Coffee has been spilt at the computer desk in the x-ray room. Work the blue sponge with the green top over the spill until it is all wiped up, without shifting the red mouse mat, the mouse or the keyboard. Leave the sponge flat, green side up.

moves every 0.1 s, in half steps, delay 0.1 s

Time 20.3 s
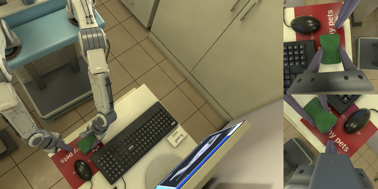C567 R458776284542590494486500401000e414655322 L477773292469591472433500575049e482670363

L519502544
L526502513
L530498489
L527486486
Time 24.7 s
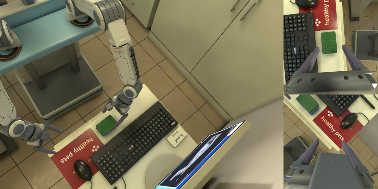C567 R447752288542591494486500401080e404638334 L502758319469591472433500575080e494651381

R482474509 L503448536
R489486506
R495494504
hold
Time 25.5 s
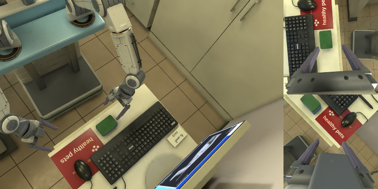C567 R444748290542591494486500401080e401634338 L503750325469591472434500575080e492643388

hold
hold
hold
hold
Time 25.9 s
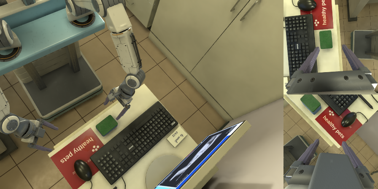C567 R444747290542591494486500401080e401634338 L503750324469591472434500575080e492643388

hold
hold
hold
hold
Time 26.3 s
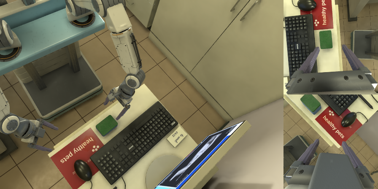C567 R444748290542591494486500401080e401634338 L503750324469591472434500575080e492643388

hold
hold
hold
hold
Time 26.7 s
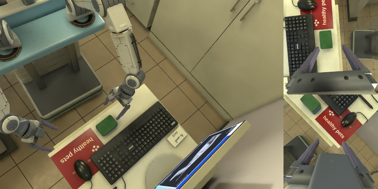C567 R444748290542591494486500401080e401634338 L503750324469591472434500575080e492643388

done
